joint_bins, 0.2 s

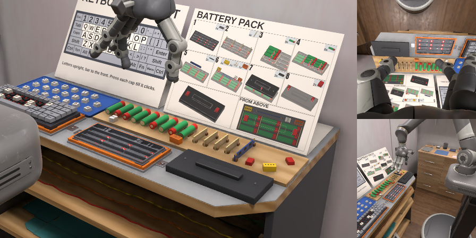R joints 34 29 47 112 -43 59 -77, 552 36 242, 0 0 -100, 3 100 0, 99, tips 0 -62 176, 30 122 159, 0 60 178, -30 122 159. Torso joints 829. Base. Camera -230 -550 589, 76 49 -43, 55 -83 2

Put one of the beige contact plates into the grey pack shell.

128 128 128 128 128 128 128 167 128 128 128 128 128 128 128 128 128 128 128 128 128 158 128 128
